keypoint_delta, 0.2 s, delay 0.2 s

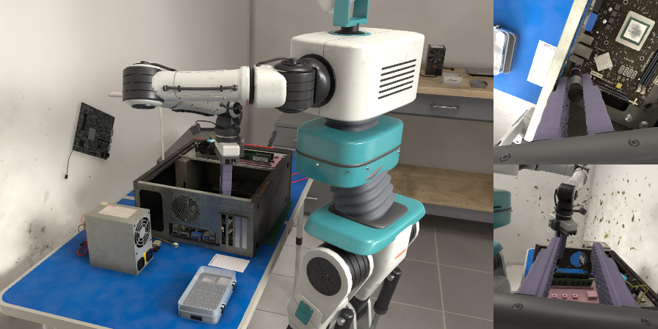R 122 386 1603, -49 -1 -87, -87 0 49, 42. L -52 590 1198, -3 99 -12, -20 11 97, 17. Base. Camera 739, 0 38 93, 100 -1 0

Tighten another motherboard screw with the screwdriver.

R500500500 L500501500503498484496502517 B500500500
